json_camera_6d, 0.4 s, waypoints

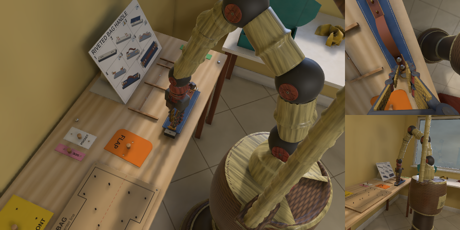R 8 22 1350, -7 58 81, 72 59 -37, 20. Base. Camera 1172, 7 -58 -81
{"arm": {"position": [0.008, 0.022, 1.350], "rotation": [0.695, -0.555, 0.457, 0.716, 0.592, -0.369], "gripper": 0.020}, "base": [0.000, 0.000, 0.000]}

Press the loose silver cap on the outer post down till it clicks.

{"arm": {"position": [0.008, 0.021, 1.349], "rotation": [0.695, -0.556, 0.457, 0.716, 0.591, -0.370], "gripper": 0.000}, "base": [0.000, 0.000, 0.000]}
